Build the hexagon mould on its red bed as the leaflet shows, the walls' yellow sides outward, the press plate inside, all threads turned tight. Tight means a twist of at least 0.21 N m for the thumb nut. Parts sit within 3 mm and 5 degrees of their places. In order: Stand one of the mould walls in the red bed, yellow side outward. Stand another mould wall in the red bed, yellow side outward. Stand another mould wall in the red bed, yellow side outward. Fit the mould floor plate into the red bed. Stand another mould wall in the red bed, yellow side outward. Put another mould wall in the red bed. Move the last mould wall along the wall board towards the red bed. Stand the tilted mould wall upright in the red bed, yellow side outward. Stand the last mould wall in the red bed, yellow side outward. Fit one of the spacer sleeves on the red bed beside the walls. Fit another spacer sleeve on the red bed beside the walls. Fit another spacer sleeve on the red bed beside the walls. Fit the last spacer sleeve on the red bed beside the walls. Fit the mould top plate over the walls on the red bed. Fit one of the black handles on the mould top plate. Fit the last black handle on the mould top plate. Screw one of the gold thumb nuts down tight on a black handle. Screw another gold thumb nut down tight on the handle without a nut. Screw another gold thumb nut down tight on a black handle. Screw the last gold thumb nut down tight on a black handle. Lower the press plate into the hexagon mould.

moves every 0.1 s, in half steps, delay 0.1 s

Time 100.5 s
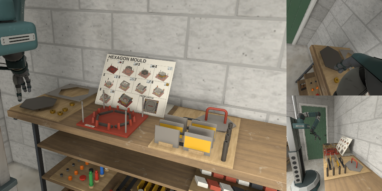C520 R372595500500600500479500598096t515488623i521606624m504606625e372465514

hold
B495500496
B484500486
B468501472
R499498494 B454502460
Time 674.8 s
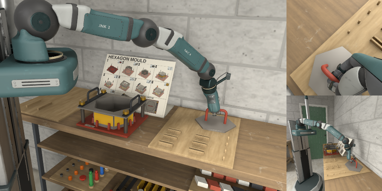C520 R591618527541559570495578437000t517548619i521556625m505546622e500523470

R502450497i498472486m500492496
R504436498t503523487i498474488
R501422496
R501410496
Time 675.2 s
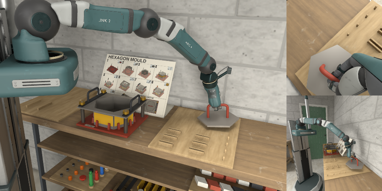C520 R591608527542558570496578438000t517548620i522556625m506547623e500513470

R501400496
R501396496
R500394497
R496402495497498500500
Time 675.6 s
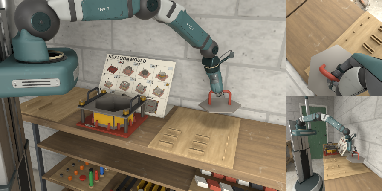C520 R591590527542558570496578438000t517548620i522556625m506547623e499498469

R490416493496494502500
R482434487492490504500
R472450481491486506500
R461466475487482508500
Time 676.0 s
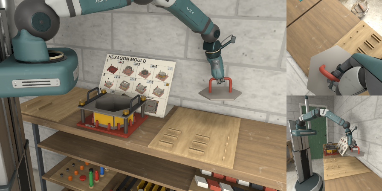C520 R588577526536562570498576435000t517548620i522556625m506547623e496487468

R450478470484476511500
R445486466483472512500
R442490464483470512500
R442492464484468515500
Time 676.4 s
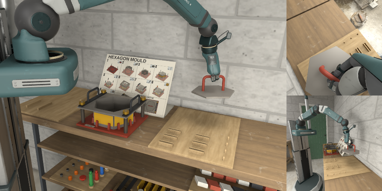C520 R577576521519571568505568427000t517549620i522556625m506547623e494479466

R442490464484468515500
R441490465486468515500
R441490468486468515500
R439490474489464514500
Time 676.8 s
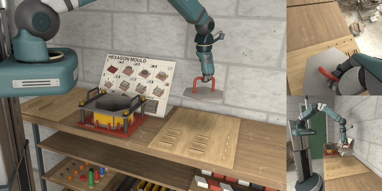C520 R564576515496578563516562423000t517549620i522555625m506547623e491473465

R439490481492462511500
R437492487494458508500
R435490496496456505500
R448490499498464503500
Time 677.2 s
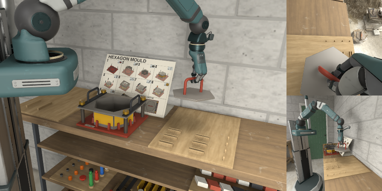C520 R551577513475580555534560428000t517549620i522555625m506548623e488468464

R473490499499480502500
hold
hold
hold
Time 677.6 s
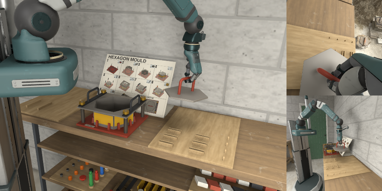C520 R547577513470580552540560431000t517549620i522555625m506548623e487466465

hold
hold
R496488495
R496488495498500499500
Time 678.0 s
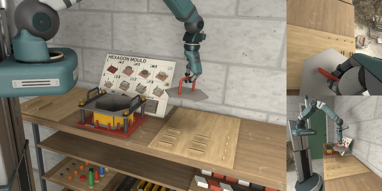C520 R547577513470580552540560431000t517549620i522555625m506548623e487466465

hold
R498488496
hold
R497490498498498499500
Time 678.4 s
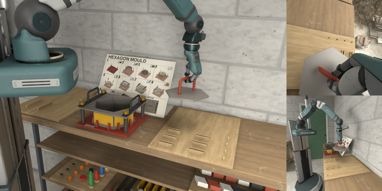C520 R547576513470580552540560431000t517549620i522555625m506548623e486466465

R477490500498484499500
R452490504498466499500
R437488507498454499500
R433488509497452500500i497475487
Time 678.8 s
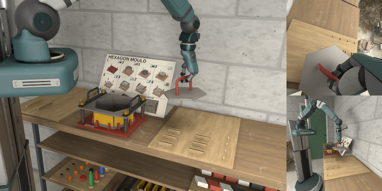C520 R539576514460580545553560440000t517549620i522555625m506548623e483463465

R434490510497452500500
R437490510498452499500
R437490507498452499500
R436488509498452499500
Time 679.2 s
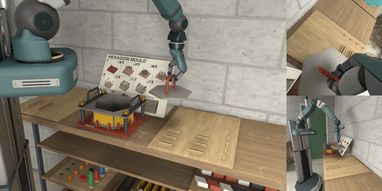C520 R525576516447580529570560461000t517549620i522555625m506548623e478459467

R434490510498452499500
R434490510498454499500i497474487
R434490510498454499500
R436488512498452499500
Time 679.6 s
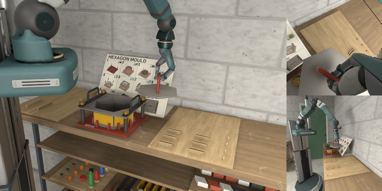C520 R511576518440580510578560486000t517549620i522555625m506548623e472455469

R436488512498452499500
R434490510498452499500t503523486
R433490512501454498500
R433490512501454498500
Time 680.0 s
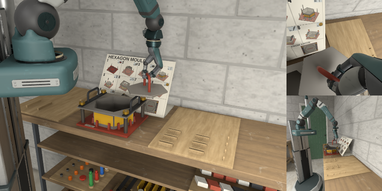C520 R497576520440580489578561513000t517549620i522555625m506548623e466453472

R433490512501454498500
R433490512500452500500
R430490512498452499500
R430490512501452498500
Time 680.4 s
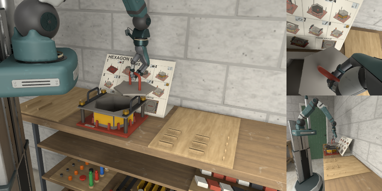C520 R484576522447579470569561539000t517549620i522555625m506548623e460451474

R432490511501454498500
R432490511501454498500
R437492510501458498500
R446494509501462498500
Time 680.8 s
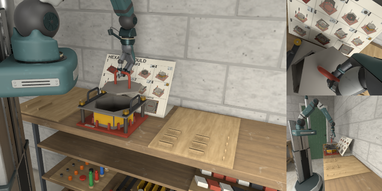C520 R470576524460579455553561559000t517549620i522555625m506548623e452449477

R458502506500470500500
R469510504500480500500
R483516502501488498500
R493516502
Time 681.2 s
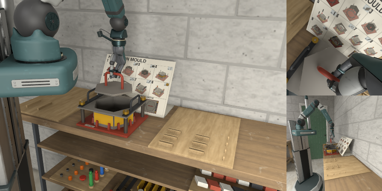C520 R463580524467579448542561567000t517549620i522555625m506548623e450451480

R497508500
R500498500
hold
hold
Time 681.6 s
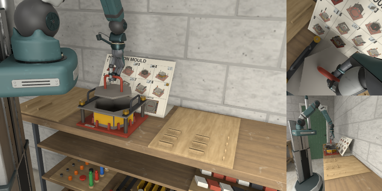C520 R463582524468579448542561567000t517549620i522555625m506548623e450452481

hold
hold
R502492501
R504492501504500498500
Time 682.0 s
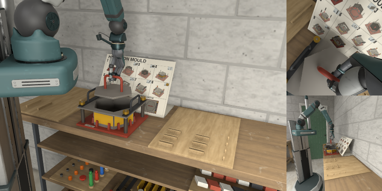C520 R463582525468579448542561567000t517549620i522555625m506548623e450452481

hold
hold
hold
R500500500
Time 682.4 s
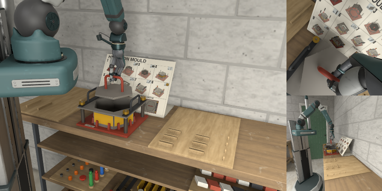C520 R464582525468580449542560568000t517549620i522555625m506548623e450452481

R498510499501498498500
R498514499
R500514497
R500514497501498498500
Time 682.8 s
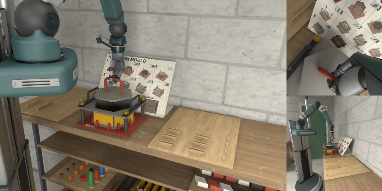C520 R463587524468580448542560568000t517549620i522555625m506548623e451454483

R500516497
R500516500
R500514500504498498500
R501514498
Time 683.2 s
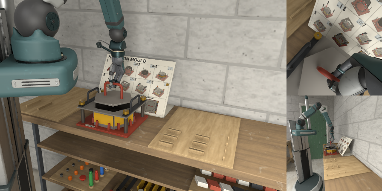C520 R463592524469580448541560568000t517549620i522555625m506548623e452458486

R500512497501498498500
R501504498
R500496500
hold
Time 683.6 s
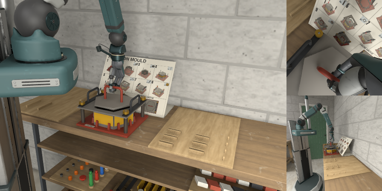C520 R463595524469579448540561569000t517549620i522555625m506548623e453460487

hold
R503492502
R502496504
R502502504
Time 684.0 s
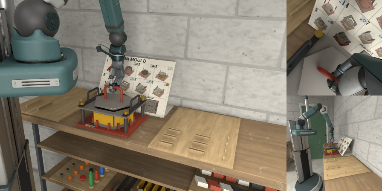C520 R463595524469580448540561569000t517549620i522555625m506548623e453460488

R500504503
R502506501
R501510498
R501520498m499490495
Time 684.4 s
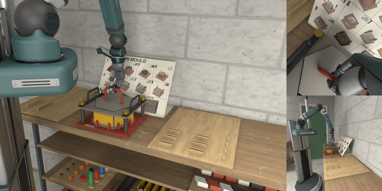C520 R463598524470580448540560569000t517548620i522554625m506548623e454462489

R500532500
R500546503m500490495
R503552510t506527485i498478488
R505550516t506528485i498478488
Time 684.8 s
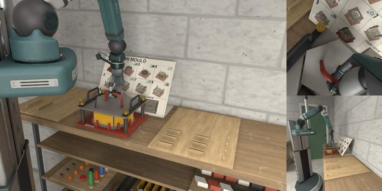C520 R463606521470580448540560569000t514543621i521549624m504542622e455468493

R503542525t506530484
R503540525
R508528526
R512518527496500502500
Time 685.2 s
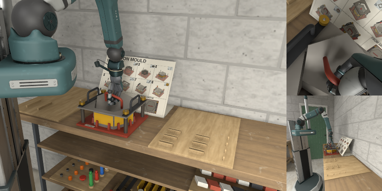C520 R462613521471582450541558571000t515544621i521549624m504542621e456472495

R511512528
R511510528
hold
Rt504523489i499483491m501498498
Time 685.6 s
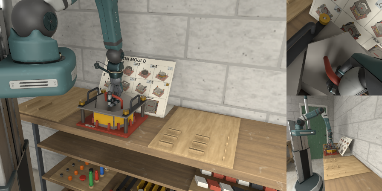C520 R462613521471582451541557572000t515544620i521549624m504542621e456472495

Rt503516493i499489494m501500500
R511504528t501509497i500494497m499502501
R511492526t500502500i501499500m498505503
R509478524t499497502i501503502m498507504
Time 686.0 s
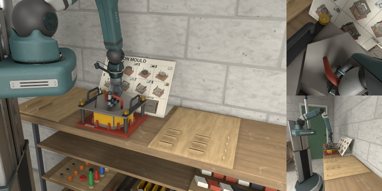C520 R462613521471582451541557572000t516541621i521550624m504542622e456472495

R509464522i501503501
R508456513i500502500
R505452506t502518494i499492496m501496498
R502452504t504532486i498482491m501491495
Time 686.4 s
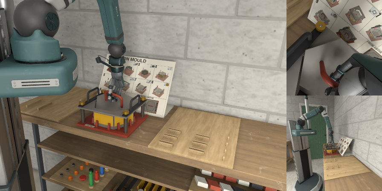C520 R463605523470581450541559570000t514534623i521550624m503548625e455466492

R500454503t506539480i498479488m501489493
R502454504t505533482m503488492
R503456500t506529485i499478488m502487492
R502458497t505526486i499475485m500486491
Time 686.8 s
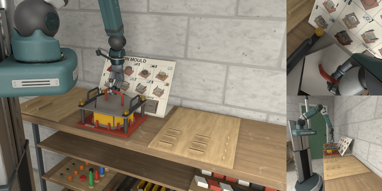C520 R463597524470580448540560569000t514544621i520551624m505548625e453461489

R500462500t505526486i498474485
hold
hold
hold
